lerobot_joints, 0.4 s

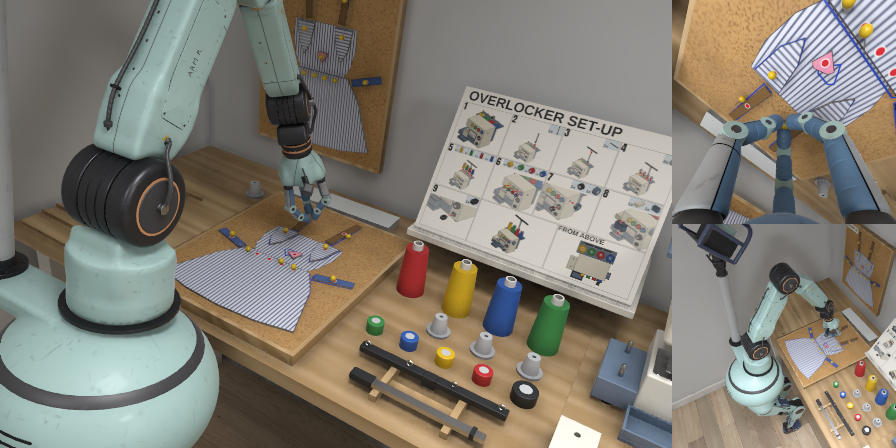R joints -2 19 124 -28 18 -74, 430 -20 67, 22 -13 -97, -19 97 -17, 5, tips 0 -10 146, 9 5 146, -10 6 146. Torso joints 262. Base. Camera -525 -574 668, 78 40 -49, 50 -86 9
{"j1.pos": -1.8, "j2.pos": 19.4, "j3.pos": 124.0, "j4.pos": -28.1, "j5.pos": 17.6, "j6.pos": -74.2, "grip.pos": 4, "thumb_x.pos": 0.0, "thumb_y.pos": -9.8, "thumb_z.pos": 146.1, "index_x.pos": 9.5, "index_y.pos": 5.5, "index_z.pos": 145.8, "middle_x.pos": -9.9, "middle_y.pos": 5.6, "middle_z.pos": 145.9, "t1.pos": 261.9, "forward.pos": 0.0, "left.pos": 0.0, "turn_left.pos": 0.0}

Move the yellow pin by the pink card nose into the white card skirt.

{"j1.pos": -4.1, "j2.pos": 21.1, "j3.pos": 124.7, "j4.pos": -82.2, "j5.pos": 16.1, "j6.pos": -31.0, "grip.pos": 0, "thumb_x.pos": 0.0, "thumb_y.pos": -4.4, "thumb_z.pos": 143.4, "index_x.pos": 0.5, "index_y.pos": 1.0, "index_z.pos": 140.8, "middle_x.pos": -0.7, "middle_y.pos": 0.3, "middle_z.pos": 140.8, "t1.pos": 261.9, "forward.pos": 0.1, "left.pos": 0.0, "turn_left.pos": 0.0}
